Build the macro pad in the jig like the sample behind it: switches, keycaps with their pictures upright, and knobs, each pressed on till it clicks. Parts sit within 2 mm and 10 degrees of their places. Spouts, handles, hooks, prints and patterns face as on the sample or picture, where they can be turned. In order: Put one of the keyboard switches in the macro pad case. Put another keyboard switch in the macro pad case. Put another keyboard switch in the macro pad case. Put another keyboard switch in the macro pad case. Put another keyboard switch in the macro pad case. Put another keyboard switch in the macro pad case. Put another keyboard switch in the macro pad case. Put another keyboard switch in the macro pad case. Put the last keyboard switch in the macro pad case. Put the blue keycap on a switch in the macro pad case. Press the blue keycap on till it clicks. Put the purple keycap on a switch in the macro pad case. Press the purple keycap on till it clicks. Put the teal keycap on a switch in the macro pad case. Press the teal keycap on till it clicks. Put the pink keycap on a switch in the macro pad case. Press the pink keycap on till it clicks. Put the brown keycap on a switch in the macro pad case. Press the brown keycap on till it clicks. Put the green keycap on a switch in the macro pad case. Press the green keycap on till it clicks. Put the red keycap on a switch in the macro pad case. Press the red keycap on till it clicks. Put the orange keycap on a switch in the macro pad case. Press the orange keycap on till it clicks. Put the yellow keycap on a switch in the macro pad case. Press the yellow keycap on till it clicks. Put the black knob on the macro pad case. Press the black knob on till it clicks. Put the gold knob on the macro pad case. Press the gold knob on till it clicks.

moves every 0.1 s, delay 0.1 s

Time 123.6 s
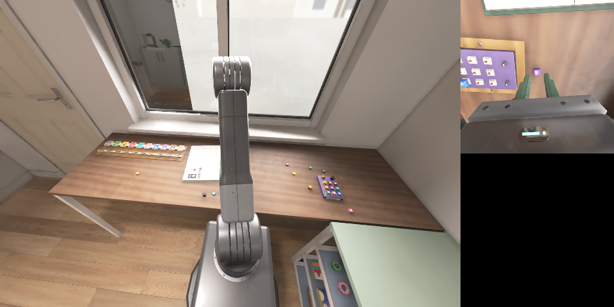C544 R514677401500600500495500600028e500537357

R500515499500499500500
R500515499
R500512499
R500508499
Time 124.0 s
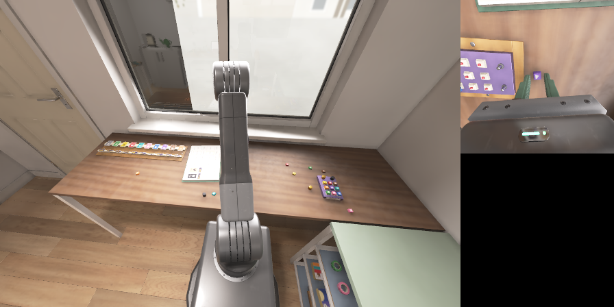C544 R514683400500600499494501600028e500541362

R500505499
R500503499
R500502500
hold
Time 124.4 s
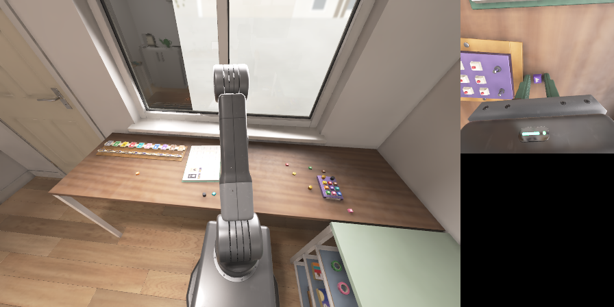C544 R514686400500600500494500600028e500543363

R500501499500500500472
hold
hold
hold
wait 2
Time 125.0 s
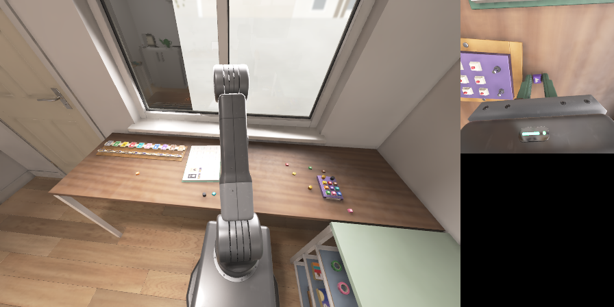C544 R514686401500600500494500600017e500543364

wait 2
R500499499
R500494498
R500486495
R499478489500501500500
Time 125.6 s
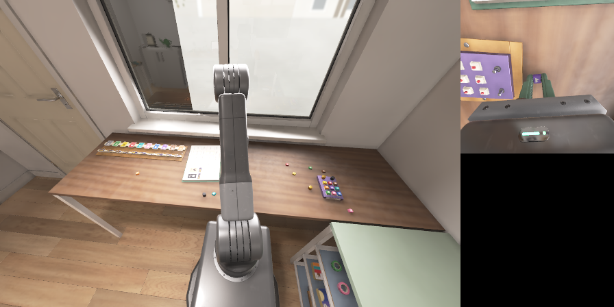C544 R514685400500600500494500600017e500543363

R498475479500503500500
R497476469500504500500
R497481462500505500500
R497490458500505500500
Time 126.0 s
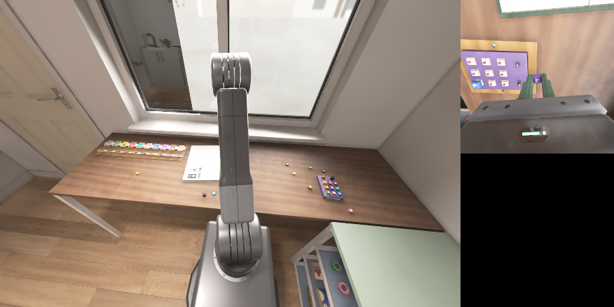C544 R513675392500600500498500600017e500533353

R496497457500505500500
R496499459500505500500
R497502465500504500500
R498506474500503500500
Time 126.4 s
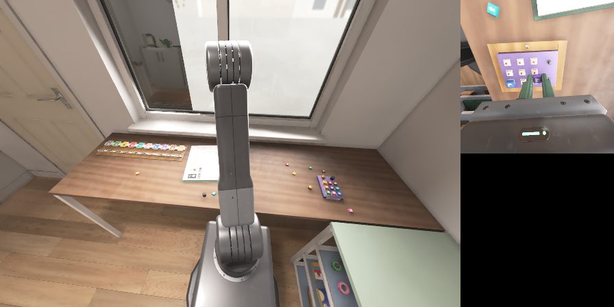C544 R511673374500600500506500600017e498527344

R499507485
R500505494499501501500
R500503498
R500501499500500500500
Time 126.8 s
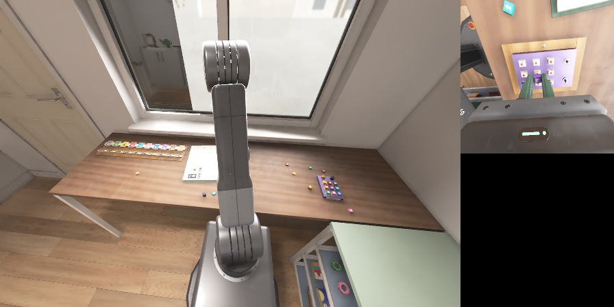C544 R511675366500600500509500600017e497527345

R500500499
hold
hold
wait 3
R500503499
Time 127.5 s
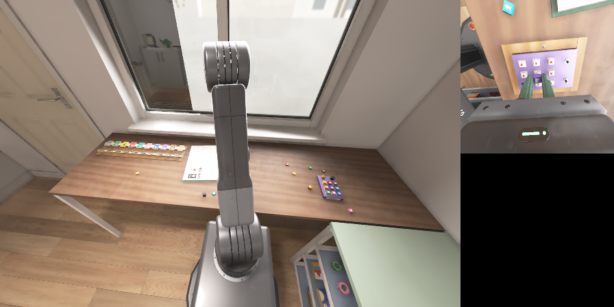C544 R511676366500600500509500600017e497528345

R500506499
R500507499
R500506500
R500506500
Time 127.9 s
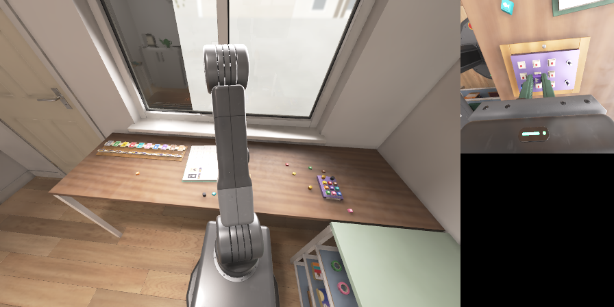C544 R511678366500600500509500600017e497529347

R500505499
R500503499
hold
hold
R501502499500500500510
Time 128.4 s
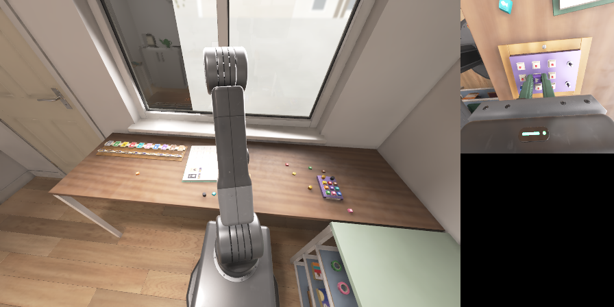C544 R511680366500600500509500600017e496531350

R501502499500500500505
hold
hold
hold
hold
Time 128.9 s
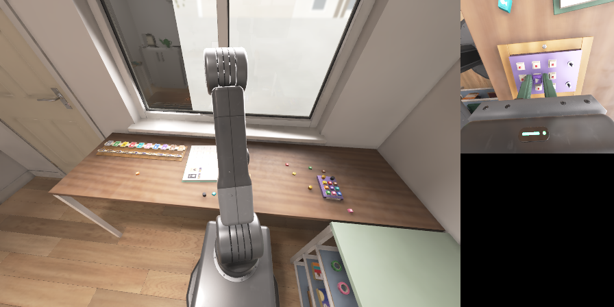C544 R511680366500600500509500600022e497531350

R500498499
R500494499
R500490499
R500491500
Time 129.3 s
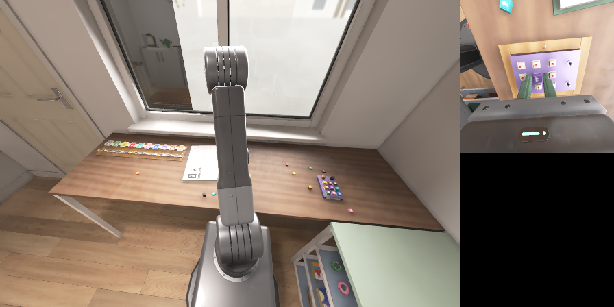C544 R511679366500600500509500600022e497531349

R500494500
R500497500
hold
hold
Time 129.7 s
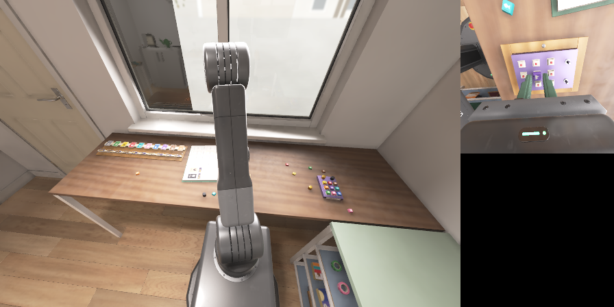C544 R511676366500600500509500600022e497528346

R500499499500500500478
hold
R500500499
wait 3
R500501499
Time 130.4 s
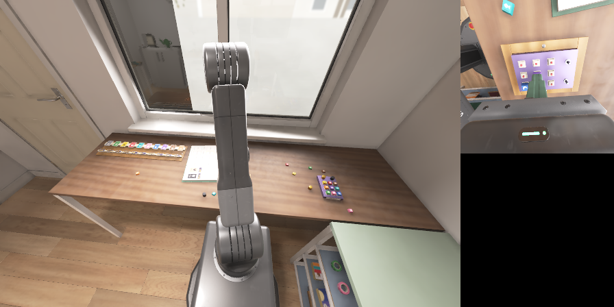C544 R511676366500600500509500600000e497528346

R500505499
R500508500
R500510500
R500512500
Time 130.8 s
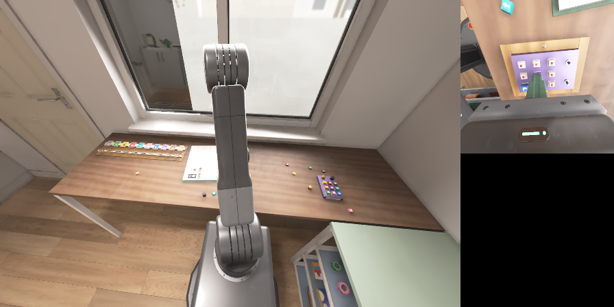C544 R511677366500600500509500600000e497529347

R500513500
R500510500
R500504500
R500501500
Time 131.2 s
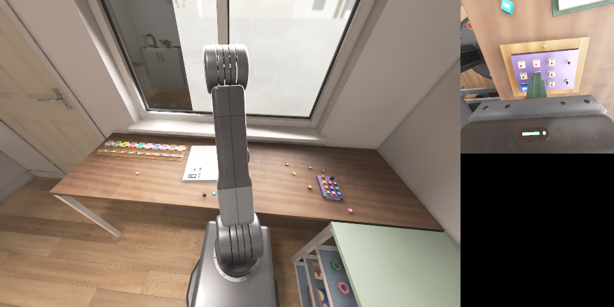C544 R511678367500600500509500600000e497529348

hold
hold
R500498500
R500494500
